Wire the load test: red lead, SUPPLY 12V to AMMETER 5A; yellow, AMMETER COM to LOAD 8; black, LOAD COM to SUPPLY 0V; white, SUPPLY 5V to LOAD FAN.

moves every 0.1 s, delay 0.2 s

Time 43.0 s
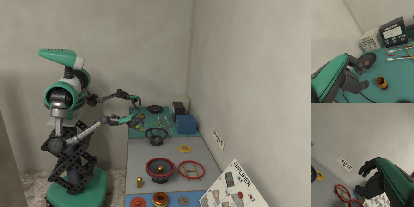C523 R481665537577563489564424511029t515525624i523568625m506569626r490540566l479539559e355691522 L468689689540590515434540436021t515471625i524436625m506436626r490460566l478460559e360687700

L498471541500485480500e490500503
L498473537499487481500
L499476533499489483500
L498479528499491485500
L499487517500495491500
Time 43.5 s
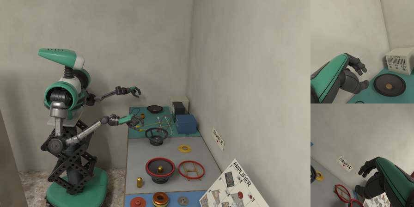C523 R481665537577563489564424511029t515525624i523568625m506569626r490540566l479539559e355691522 L468673711564571527470557423021t515471625i524436625m506436626r490460566l478460559e353687702

hold
hold
hold
hold
hold
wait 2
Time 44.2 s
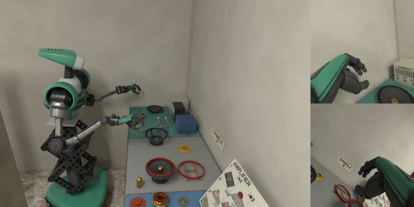C523 R481665537577563489564423511029t515525624i523568625m506569626r490540566l479539559e355691522 L468668717570564531481559422021t515471625i524436625m506436626r490460566l478460559e352687701

B502499499
B506496495
B513491490
L502501498 B519487484
B526482479
B532478474
B536475470
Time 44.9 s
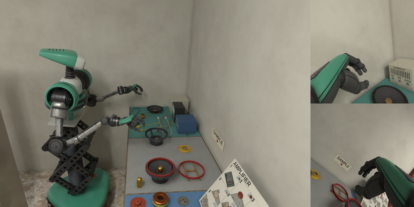C523 R484664531577562487564423509029t515525624i523568625m506569626r490540566l479539559e358692519 L475668711571564529479559422021t515471625i524436625m506436626r490460566l478460559e360687698

B539473467
B542470465
B544469464
B545468463
B544469463
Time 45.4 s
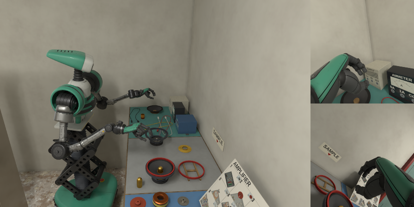C523 R494664503575563479564423502029t515525624i523568625m506569626r490540566l479539559e367692505 L505669683574564521470559425021t515471625i524436625m506436626r490460566l478460559e389687683

B543470465
B540472467
B536475470
B531478473
B526482478
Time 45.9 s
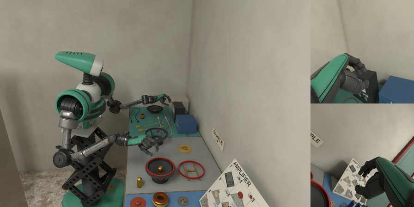C523 R503665469572563470564424494029t515525624i523568625m506569626r490540566l479539559e377691488 L537669646576564512461559429021t515471625i524436625m506436626r490460566l478460559e422687662

B521486483
B514491489
B507495495
hold
hold
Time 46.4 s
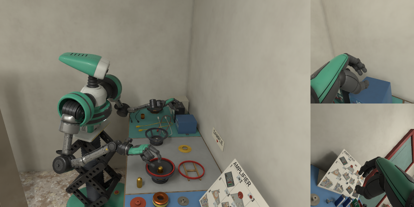C523 R506665449569563465564424489029t515525624i523568625m506569626r490540566l479539559e381691477 L553669623576564506456559433021t515471625i524436625m506436626r490460566l478460559e439687648

hold
hold
hold
L496496515502502504500
L491490531504504508500
